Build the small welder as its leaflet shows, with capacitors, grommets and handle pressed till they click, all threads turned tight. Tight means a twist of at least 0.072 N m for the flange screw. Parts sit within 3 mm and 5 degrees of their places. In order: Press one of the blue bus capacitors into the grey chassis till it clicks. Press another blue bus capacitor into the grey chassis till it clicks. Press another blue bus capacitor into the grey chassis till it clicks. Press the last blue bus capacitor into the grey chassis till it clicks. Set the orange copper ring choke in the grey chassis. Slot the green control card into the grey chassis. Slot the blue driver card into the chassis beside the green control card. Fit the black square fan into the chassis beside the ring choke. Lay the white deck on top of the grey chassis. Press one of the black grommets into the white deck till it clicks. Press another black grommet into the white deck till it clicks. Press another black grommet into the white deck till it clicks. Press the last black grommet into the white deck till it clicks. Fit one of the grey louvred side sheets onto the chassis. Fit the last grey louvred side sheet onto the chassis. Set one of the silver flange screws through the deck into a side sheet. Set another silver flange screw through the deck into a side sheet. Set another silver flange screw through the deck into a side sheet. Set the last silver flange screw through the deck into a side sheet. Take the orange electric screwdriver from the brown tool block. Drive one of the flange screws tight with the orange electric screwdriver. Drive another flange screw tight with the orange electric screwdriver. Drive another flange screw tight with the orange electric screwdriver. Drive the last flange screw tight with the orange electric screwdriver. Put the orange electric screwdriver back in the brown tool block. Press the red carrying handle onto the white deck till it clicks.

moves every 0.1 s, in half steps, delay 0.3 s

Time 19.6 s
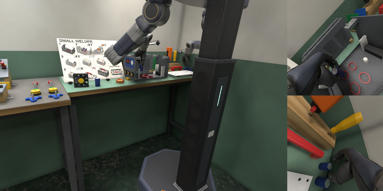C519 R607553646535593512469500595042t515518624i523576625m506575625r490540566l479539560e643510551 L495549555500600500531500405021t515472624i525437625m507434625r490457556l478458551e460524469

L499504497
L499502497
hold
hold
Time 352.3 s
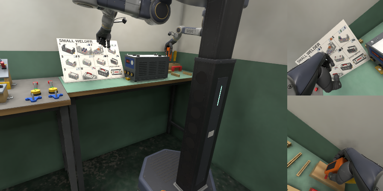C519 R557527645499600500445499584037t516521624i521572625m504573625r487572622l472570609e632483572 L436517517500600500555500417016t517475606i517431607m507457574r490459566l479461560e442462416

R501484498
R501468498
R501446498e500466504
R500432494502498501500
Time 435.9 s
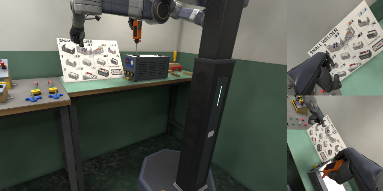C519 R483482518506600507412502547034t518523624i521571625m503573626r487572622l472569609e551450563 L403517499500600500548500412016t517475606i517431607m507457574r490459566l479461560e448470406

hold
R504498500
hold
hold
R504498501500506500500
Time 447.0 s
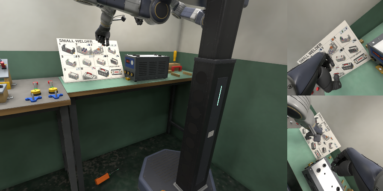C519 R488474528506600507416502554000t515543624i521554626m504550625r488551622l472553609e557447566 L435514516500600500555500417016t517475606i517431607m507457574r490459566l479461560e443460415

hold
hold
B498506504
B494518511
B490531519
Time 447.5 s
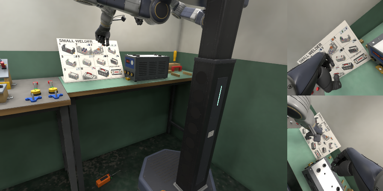C519 R488474528506600507416502554000t515543624i521554626m504550625r488551622l472553609e557447566 L435514516500600500555500417016t517475606i517431607m507457574r490459566l479461560e443460415

B486542526
B483548530
B483550531
B484546529
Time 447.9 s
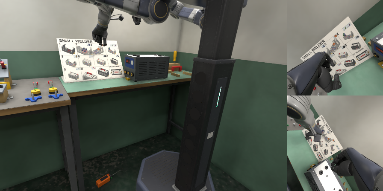C519 R481474518505600506413501550000t515543624i521554626m504550625r488551622l472553609e544447555 L428514504499600499559500419016t517475606i517431607m507457574r490459566l479461560e438460398

B486540525
B490530519
B495517511
hold
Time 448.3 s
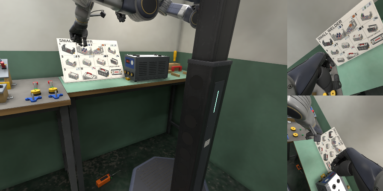C519 R460474489505600508409502542000t515543624i521554626m504550625r488551622l472553609e523447536 L409515470500600500566500425016t517475606i517431607m507457574r490459566l479461560e430460370

L506498506 B500500501
B500500501
B499502501
B499504502
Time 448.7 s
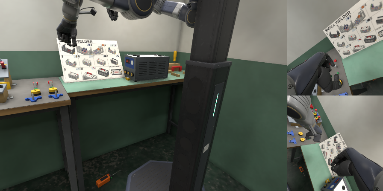C519 R456474482505600508408502539000t515543624i521554626m504550625r488551622l472553609e519447532 L405514462500600500568500427016t517475606i517431607m507457574r490459566l479461560e429460364

B498505503
B498506503
B498506503
B498506504
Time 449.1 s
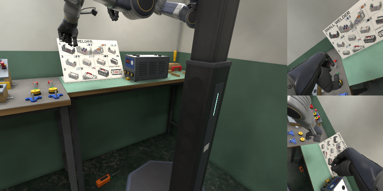C519 R456474481505600508408502539000t515543624i521554626m504550625r488551622l472553609e517447530 L405514460500600500568500427016t517475606i517431607m507457574r490459566l479461560e429460361

B498507505
B498508505
B498508505
B497509505
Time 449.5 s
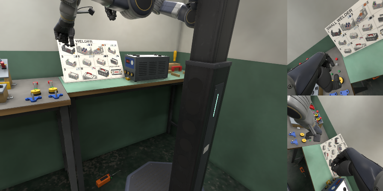C519 R454474478505600508407502538000t515543624i521554626m504550625r488551622l472553609e514447527 L403514456500600500569500428016t517475606i517431607m507457574r490459566l479461560e429460358

B497509505
B497509506
B497509506
B497510506
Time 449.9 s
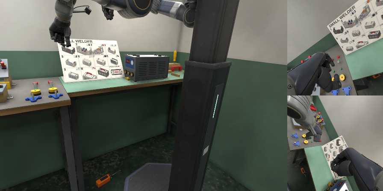C519 R451475472505600508407502536000t515543624i521554626m504550625r488551622l472553609e510447523 L401514450500600500570500429016t517475606i517431607m507457574r490459566l479461560e428460352

B497510506
B496510507
B496510507
B497510506
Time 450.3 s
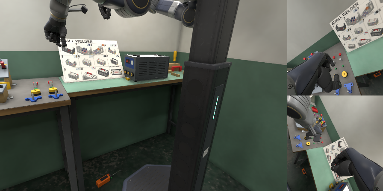C519 R448474467504600508406502535000t515543624i521554626m504550625r488551622l472553609e506447519 L398514444500600500572500430016t517475606i517431607m507457574r490459566l479461560e427460346

B497510506
B497510506
B497509505
B498508505
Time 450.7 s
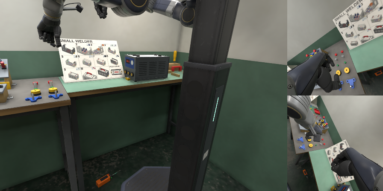C519 R445474461504600508405502533000t515543624i521554626m504550625r488551622l472553609e502447514 L396514437500600500573500432016t517475606i517431607m507457574r490459566l479461560e426460340

B498508505
B497508505
B497507505
B498507504
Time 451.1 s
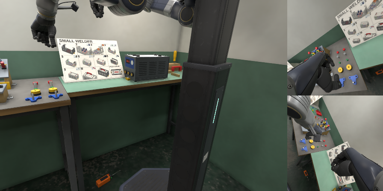C519 R442474456504600508405502531000t515543624i521554626m504550625r488551622l472553609e499447510 L393514431500600500574500433016t517475606i517431607m507457574r490459566l479461560e426460335

B498506503
B498505503
B499504503
B499503502
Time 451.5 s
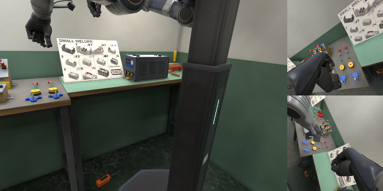C519 R440474451504600508405502530000t515543624i521554626m504550625r488551622l472553609e496447506 L392514426500600500575500434016t517475606i517431607m507457574r490459566l479461560e425460330

B499502502
B500502501
hold
hold
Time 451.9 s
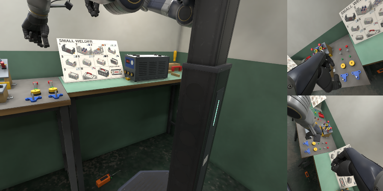C519 R439474449504600508404502529000t515543624i521554626m504550625r488551622l472553609e495447505 L391514423500600500576500434016t517475606i517431607m507457574r490459566l479461560e426460328

hold
hold
hold
hold
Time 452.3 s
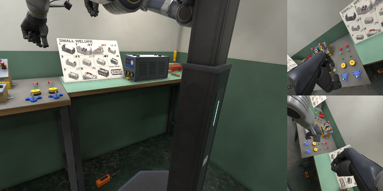C519 R439475449504600508404502529000t515543624i521554626m504550625r488551622l472553609e495447504 L391514423500600500576500435016t517475606i517431607m507457574r490459566l479461560e425460328

hold
hold
hold
hold
hold
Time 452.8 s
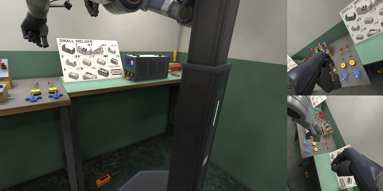C519 R439474449504600508404502529000t515543624i521554626m504550625r488551622l472553609e495447504 L391514423500600500576500435016t517475606i517431607m507457574r490459566l479461560e425460328

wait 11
R514514505499496502500 L511498496500508500500
R525532514497492500500t500498500i500502500m500504500r499505501l499504501 L519500492500518500500
R539548522497488500500t500482501i500516501m500516501r499518502l498517502 L529500489500526500500
R546562528497486500500t500469501i501525501m499527501r500528501l499526501 L535500487500534500500
R551568529496484502500t500468500i500528500m500528500r500529499l501524500e550556556 L539500485500536500500
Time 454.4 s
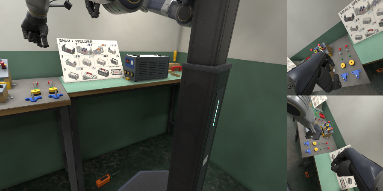C519 R441478450504600507403502526000t515543624i521554626m504551625r487552622l472554610e497450508 L392514422500600500571500430016t517475606i517431607m507457574r490459566l479461560e427461326

R551568529496484502500t500479499m500521499r501519498l501517499e559558555 L541500483500536500500
R551568529497484500500l502511498e564560551 L538500484500538500500
R549570528496484499500e567562544 L538502484500538500500
R549568528494484501500 L538502484500538500500
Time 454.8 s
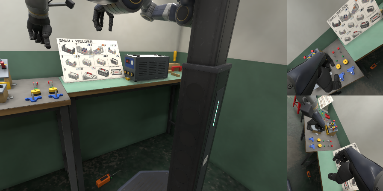C519 R452495457501600505401501513059t515510625i521584626m503583625r487584622l471584611e507462520 L401515418500600500547500412016t517475606i517431607m507457574r490459566l479461560e433466320

R549568528496484502500l500501499 L538500484500538500500
R551570526497486500500l500501499 L538500484500536500500e516522489
R550572523498486499500l500501500 L538502484500536500500e512516494
R550572521497484500500l500501500 L538502484500538500500
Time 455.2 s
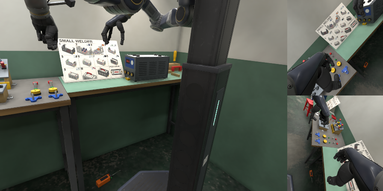C519 R461508462500600502400500502063t515508624i521585626m503586625r488586622l473584611e524477528 L408515415500600500523500403016t517475606i517431607m507457574r490459566l479461560e438472316

R548572519497486500500l499505498e606552500 L538500484498538499500
R548570517499486502500l499502499e604540492 L538500484498536499500
R549570515500486500500 L536502482500536500500
R550572513500486500500l500501499 L536502482500538500500
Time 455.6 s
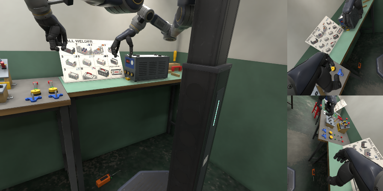C519 R472525467500600500400500491063t515508624i521585626m503586625r488586622l473584611e546490530 L416516411500600500495500400016t517475606i517431607m507457574r490459566l479461560e440476315

R549574512500488500500l500501499 L538500484500538500500
R547572511500488500500l499506498 L538500484498536499500e497504500
R547574511500486500500 L538502484498536499500e496502502
R549574512500486500500 L536502482500538500500e495506506
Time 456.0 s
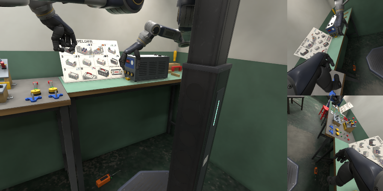C519 R482541470500600500402500480063t515508624i521585626m503586625r488586622l474582611e569497525 L424516408499600500467500406016t517475606i517431607m507457574r490459566l479461560e441480315

R548570509498488499500 L535502484500536500500e496504502
R540558508498492499500l500501500 L530502488498528499500
R528542506500494500500 L520500490498520499500
R515520504 L510498493500510500500
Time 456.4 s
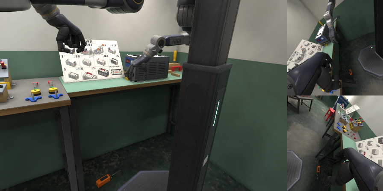C519 R492557473500600500404500470063t515508624i521585626m503586625r488586622l473584610e584494519 L432517404499600500442500419016t517475606i517431607m507457574r490459566l479461560e441481315

Rl499502499
R501500498l499502499 L503500500
L503500500500500500500
Rl500501499
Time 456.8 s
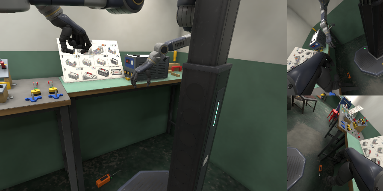C519 R496563474500600500405500468063t515508624i521585626m503586625r488586622l473585610e588492518 L434517403500600500434500425016t517475606i517431607m507457574r490459566l479461560e440482316

Rl500501499
Rl500501499
R498500499l499506498 L501500498
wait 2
R501498498
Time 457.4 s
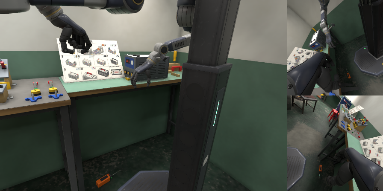C519 R496563474500600500405500468063t515508624i521585626m503586625r488586622l474581611e587493518 L434517403500600500434500425016t517475606i517431607m507457574r490459566l479461560e440482316

Rl500501500
R501500498 L501500498
R503506500 L501506498
R503512500l499502499e495506506 L501512498e499514502
R500518500l499502499e495514506 L503518500e497520500
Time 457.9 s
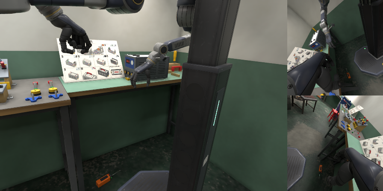C519 R496563473500600500405500468063t515508624i521585626m503586625r488586622l474584611e587493518 L434517403500600500434500425016t517475606i517431607m507457574r490459566l479461560e440482316

R500524500e498524503 L502524501e497526500
R501530498l500501499e500530500 L502530501e499530502
R503536500l499505498e500536500 L501536498e500536500
R503542500e500542500 L502540497e500542500
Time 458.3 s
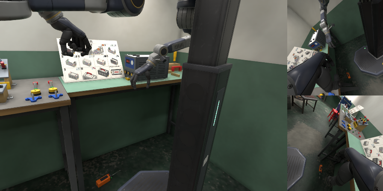C519 R495566474500600500405500468063t515508624i521585626m503586625r488586622l474583611e586496519 L434520403500600500434500424016t517475606i517431607m507457574r490459566l479461560e440486316

R501548498e500546500 L503546500e500546500
R501548498e498546499 L503548500e502546501
R503546500l500501500e498544499 L501546498e500544500
R503542500e500542500 L501542498e500544500
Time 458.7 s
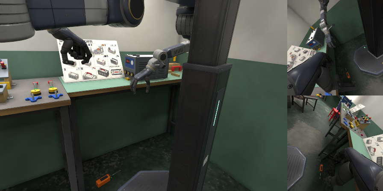C519 R496576474500600500405500468063t515508624i521585626m503586625r488586622l474584611e586506519 L434529403500600500434500425016t517475606i517431607m507457574r490459566l479461560e441495316

R501540498e500542500 L501540498e499542502
R501538498l499502499e500540500 L503538500e499540502
R501540498l499502499e500540500 L503540500e499538502
R500538500e499538502 L503538500e499538502
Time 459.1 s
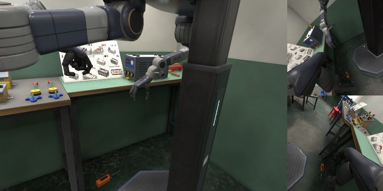C519 R496586474500600500405500468063t515508624i521585626m503586625r488586622l473585610e586515518 L434540403500600500434500425016t517475606i517431607m507457574r490459566l479461560e441505316

R500534500l500501499e499536502 L501534498e499536502
R503534500l500501499e500536500 L501534498e499536502
R503538500l499505498e500538500 L501538498e500538500
R501540498e500540500 L503538500e500540500
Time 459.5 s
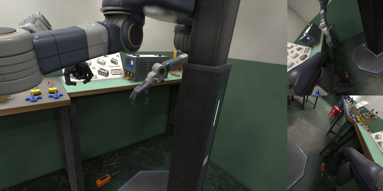C519 R495595474500600500405500468063t515508624i521585626m503586625r488586622l473583611e586524518 L434548403500600500434500425016t517475606i517431607m507457574r490459566l479461560e441514316

R501538498e499538502 L503538500e499538502
R501536498e499538502 L500538500e497538500
R500540500l500501500e500542500 L500540500e499540502
R502538501e500538500 L501536498e500538500
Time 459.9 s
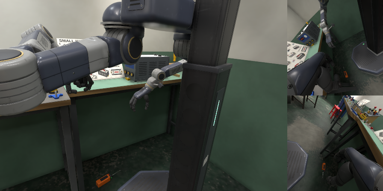C519 R496603473500600500405500468063t515508624i521585626m503586625r488586622l473584611e586533518 L434557403500600500434500424016t517475606i517431607m507457574r490459566l479461560e441522316

R503540500e500538500 L503538500e500540500
R501540498l499502499e500540500 L503540500e500540500
R501538498e500540500 L501540498e500540500
R500536500e500538500 L501538498e500538500
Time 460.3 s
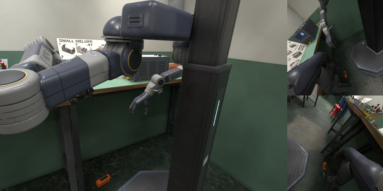C519 R496612474500600500405500468063t515508624i521585626m503586625r488586622l473584611e586541518 L434566403500600500434500425016t517475606i517431607m507457574r490459566l479461560e441531316

R500534500l500501499e499536502 L501532498e499536502
R503538500l499505498e500538500 L503536500e500538500
R503540500e500540500 L503540500e499540502
R501540498e500542500 L501542498e500540500
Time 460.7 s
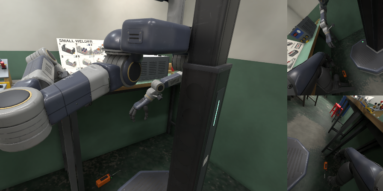C519 R495621474500600500405500468063t515508624i521585626m503586625r488586622l473583611e586550518 L434574403500600500434500425016t517475606i517431607m507457574r490459566l479461560e441540316

R501538498e499540502 L500538500e499540502
R501540498l500501499e499540502 L500538500e499540502
R500540500e500540500 L501540498e500540500
R500538500l500501500e500538500 L501538498e500538500
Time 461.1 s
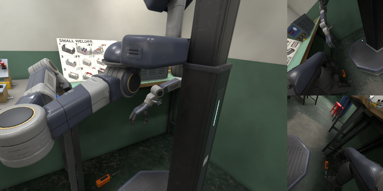C519 R496630473500600500405500468063t515508624i521585626m503586625r488586622l473584611e586559518 L434583403500600500434500425016t517475606i517431607m507457574r490459566l479461560e441549316

R502534501l499506498e500536500 L503534500e499536502
R503538500e500538500 L503538500e499538502
R501538498l500502499e499540502 L503538500e500540500
R500540500e499542502 L500538500e500540500
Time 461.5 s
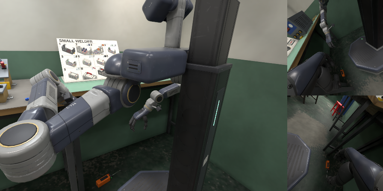C519 R496638474500600500405500468063t515508624i521585626m503586625r488586622l474583611e586568518 L434592403500600500434500424016t517475606i517431607m507457574r490459566l479461560e441557316

R500542500l500501500e500542500 L500542500e499542502
R501540498l498505498e500540500 L501540498e500540500
R501538498e500538500 L501538498e500538500
R503536500l499502499e500536500 L501536498e500538500
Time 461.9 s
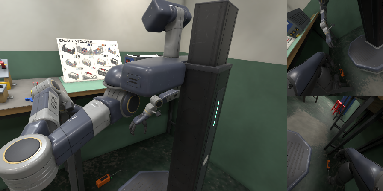C519 R496647474500600500405500468063t515508624i521585626m503586625r488586622l474582611e586577518 L434601403500600500434500424016t517475606i517431607m507457574r490459566l479461560e441566316

R502536501l500501499e500538500 L503536500e499538502
R500534500l500501499e499538502 L503534500e497538500
R500530500l499505498e498536503 L500530500e497534500
R501524498e499528502 L500524500e497528500
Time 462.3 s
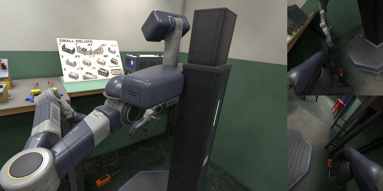C519 R496656473500600500405500468063t515508624i521585626m503586625r488586622l473583611e586585518 L434610403500600500434500425016t517475606i517431607m507457574r490459566l479461560e441575316

R501518498e500518500 L501516498e499520502
R500510500e500512500 L503510500e500510500
R500506500l500501500e500506500
Re500502500
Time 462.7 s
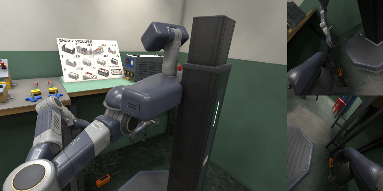C519 R496662473500600500405500468063t515508624i521585626m503586625r488586622l474584611e586591519 L434616403500600500434500425016t517475606i517431607m507457574r490459566l479461560e440581316

hold
Rl499502499
hold
hold
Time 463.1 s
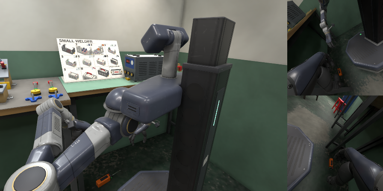C519 R496663473500600500405500468063t515508624i521585626m503586625r488586622l473584611e586592519 L434617403500600500434500425016t517475606i517431607m507457574r490459566l479461560e440581316

R501506498l500501499e500506500 L500506500e500508500
R501516498l499505498e500514500 L500516500e500518500
R502526501e500526500 L501526498e500528500
R502536501e500536500 L501536498e500536500
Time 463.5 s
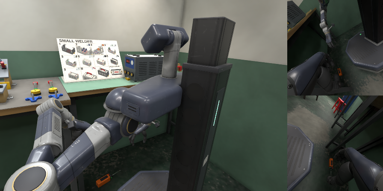C519 R496664473500600500405500468063t515508624i521585626m503586625r488586622l474582611e586593519 L434617403500600500434500424016t517475606i517431607m507457574r490459566l479461560e440582316

R500544500e500544500 L501546498e500544500
R501550498l500501500e498548499 L500550500e502548501
R501548498e498546499 L502548501e500546500
R500542500e500542500 L503542500e500542500
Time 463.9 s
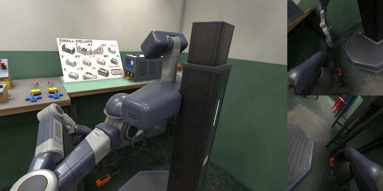C519 R496673474500600500405500468063t515508624i521585626m503586625r488586622l473584611e586600519 L434627403500600500434500425016t517475606i517431607m507457574r490459566l479461560e441590316

R500540500l500502499e500540500 L501540498e500540500
R500538500e500538500 L501536498e500538500
R501534498e500536500 L500534500e500536500
R501534498l500501500e500534500 L500534500e499536502
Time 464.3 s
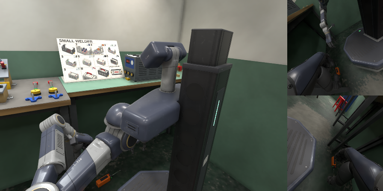C519 R496682474500600500405500468063t515508624i521585626m503586625r488586622l473585611e586610518 L434636403500600500434500425016t517475606i517431607m507457574r490459566l479461560e441600316

R502534501l498505498e500534500 L501534498e500534500
R502538501e500538500 L503536500e500536500
R500538500l499502499e500540500 L502538501e500540500
R501536498l500501499e499538502 L500536500e499538502
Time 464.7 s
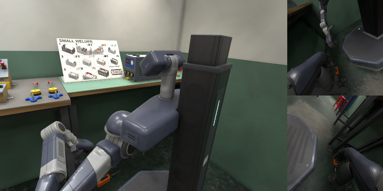C519 R496690474500600500405500468063t515508624i521585626m503586625r488586622l474584611e586618518 L434643403500600500434500425016t517475606i517431607m507457574r490459566l479461560e441608316

R501536498l500501499e499538502 L501538498e500538500
R500538500l499505498e500540500 L501538498e500540500
R500540500e500540500 L500540500e500540500
R500540500e500540500 L500540500e500540500
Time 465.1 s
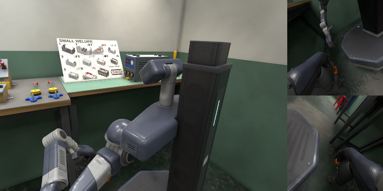C519 R496699473500600500405500468063t515508624i521585626m503586625r488586622l474582611e586627519 L434653403500600500434500425016t517475606i517431607m507457574r490459566l479461560e441616316

R500536500e500538500 L501536498e500538500
R500528500l500501500e500532503 L501526498e497532500
R503516500e500522503 L502516501e497522500
R503506500e499508502
